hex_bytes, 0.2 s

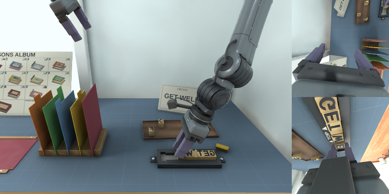R 107 399 477, -38 93 0, 0 0 -100, 29. L -235 69 739, 39 89 25, -11 31 -94, 94. Base. Camera 442, 0 41 91, 100 0 0

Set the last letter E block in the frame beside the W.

8297F9844800800800CA0800800800800800800000800800800
